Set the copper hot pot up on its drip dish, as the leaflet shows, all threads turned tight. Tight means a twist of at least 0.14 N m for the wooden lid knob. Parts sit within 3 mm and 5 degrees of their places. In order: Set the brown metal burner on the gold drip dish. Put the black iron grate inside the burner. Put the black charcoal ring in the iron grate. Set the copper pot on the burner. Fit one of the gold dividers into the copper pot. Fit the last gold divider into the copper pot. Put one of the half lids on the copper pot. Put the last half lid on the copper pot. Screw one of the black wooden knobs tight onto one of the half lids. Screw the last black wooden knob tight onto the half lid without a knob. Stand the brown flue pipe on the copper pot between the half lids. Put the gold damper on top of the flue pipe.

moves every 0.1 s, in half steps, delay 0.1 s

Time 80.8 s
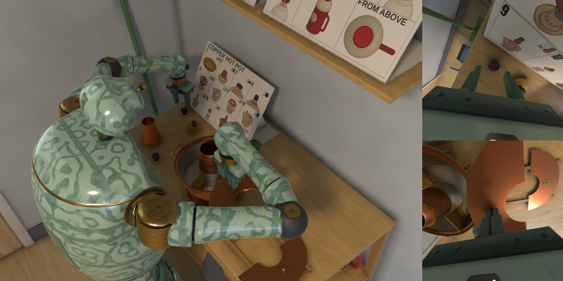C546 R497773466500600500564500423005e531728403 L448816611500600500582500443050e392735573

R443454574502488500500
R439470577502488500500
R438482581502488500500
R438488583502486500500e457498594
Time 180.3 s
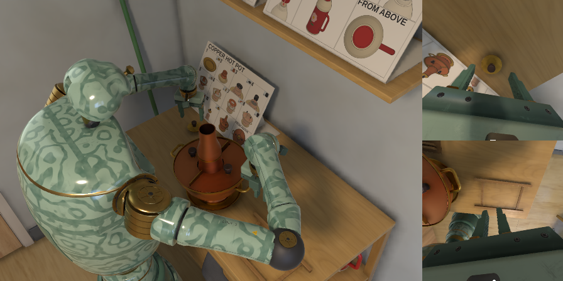C546 R519770447500600500582500443019e524719375 L459812584499600499405500531075e392746560

L502504504
hold
hold
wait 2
L502514500500500500471
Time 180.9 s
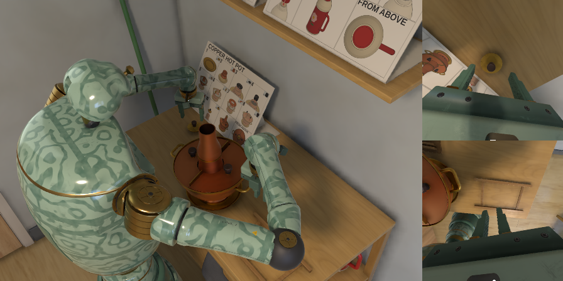C546 R519770447500600500582500443019e524719375 L460813585500600500405500531075e393746559

L506530503
L504534500
L502532500
L500526498
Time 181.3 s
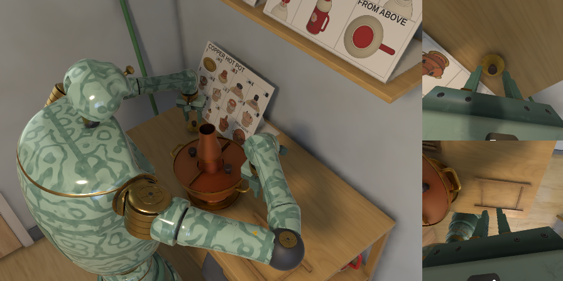C546 R519770447500600500582500443019e524719375 L460818586500600500405500531046e395748558

L500520498
L500510500
hold
hold
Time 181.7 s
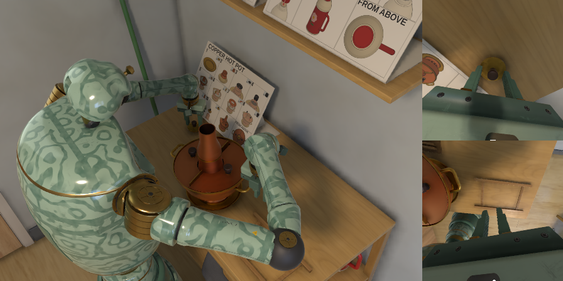C546 R519770447500600500582500443019e524719375 L461823586500600500405500531046e397749556

L498498500500500500460
L500500500500500500460
L500500500500500500472
hold
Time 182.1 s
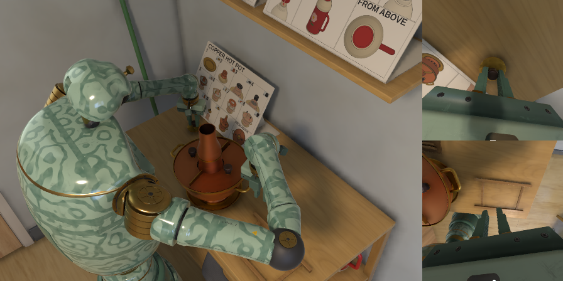C546 R519770447500600500582500443019e524719375 L460823586500600500405500531021e397749556

hold
hold
L501472494
L502442484
L506422464
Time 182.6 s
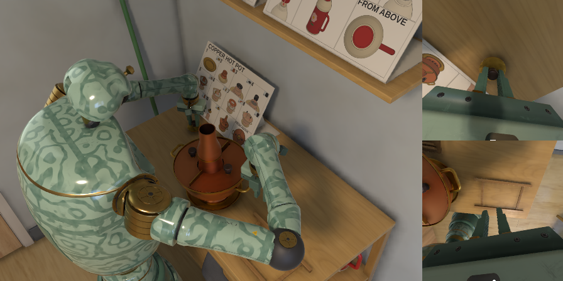C546 R519770447500600500582500443019e524719375 L461821585500600500405500531020e396749557

L511414443
L512410433
L512412431
L512414431
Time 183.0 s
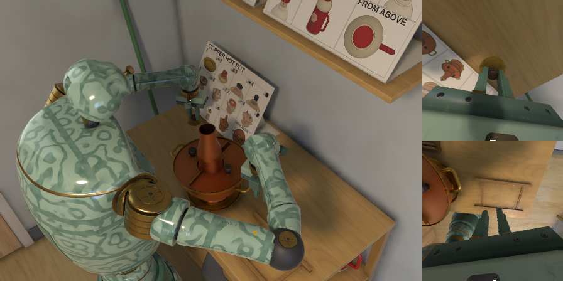C546 R519770447500600500582500443019e524719375 L463803575501600501405500531020e391744561

L512412429
L512412429
L512412429498500500500
L512412429
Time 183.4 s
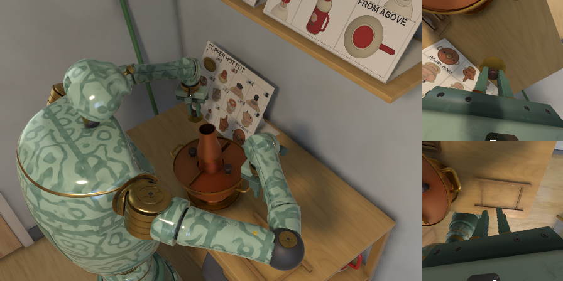C546 R519770447500600500582500443019e524719375 L466784559500600501405500531020e393737564

L512412429
L514412429
L514412429
L512412429
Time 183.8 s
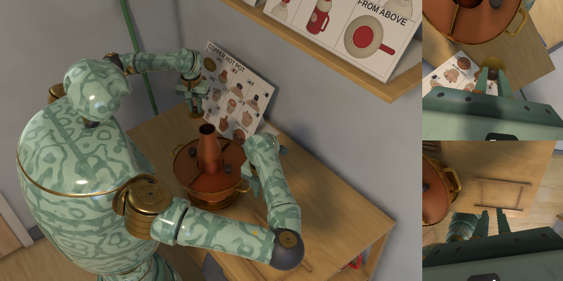C546 R519770447500600500582500443019e524719375 L469765544501600500405501531020e401725566

L513412427
L513412427
L513416425e553434480
L516432413
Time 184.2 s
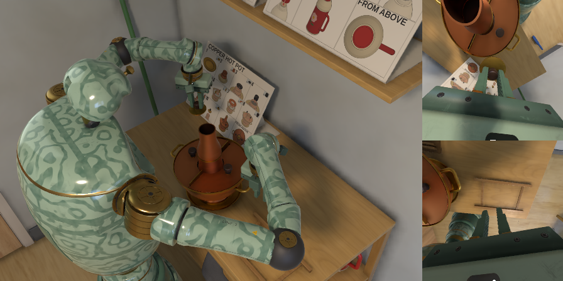C546 R519770447500600500582500443019e524719375 L472747529501600500405501531020e411709565

L519452404
L520472402
L517486407
L512494431
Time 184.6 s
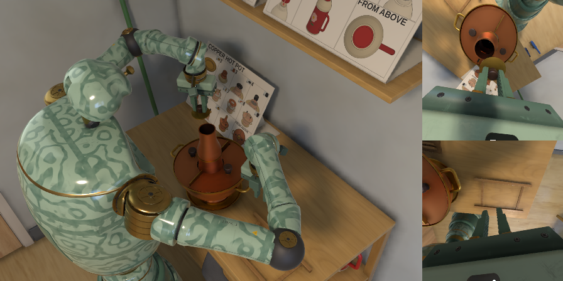C546 R519770447500600500582500443019e524719375 L476736509500600501405500530020e425698557

L507496457
L503498478
L501498494
hold
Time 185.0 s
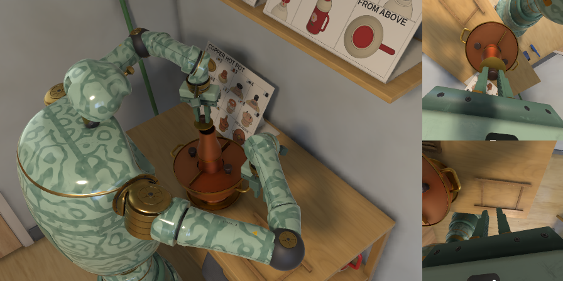C546 R519770447500600500582500443019e524719375 L478735498500600500405500530020e432696552

hold
hold
L505512509
L508526517502500502500
L508528517
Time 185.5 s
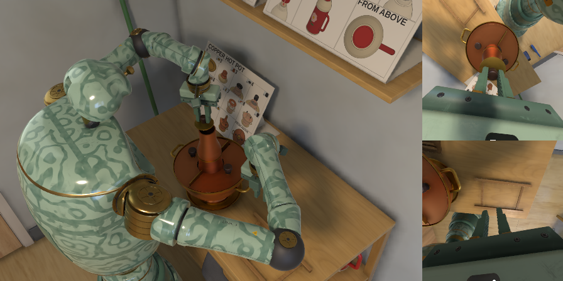C546 R519770447500600500582500443019e524719375 L479736499501600500405501530020e431697552

L507524513502500502500
L501520506e502524500
L500516500
L498516500
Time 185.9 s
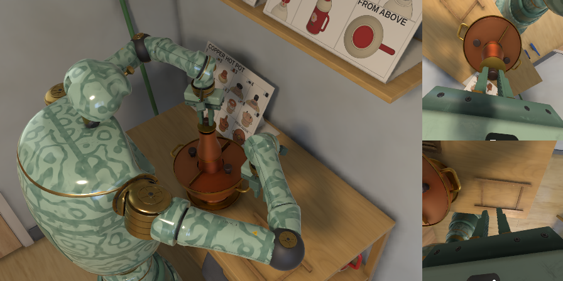C546 R519770447500600500582500443019e524719375 L480742502498600501405498530020e432702552

L498516500
L498510500
hold
hold
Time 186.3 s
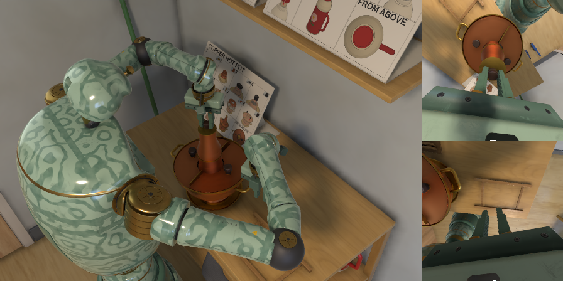C546 R519770447500600500582500443019e524719375 L480745502499600501405499530020e432704553

L500502500500500500520
hold
hold
hold
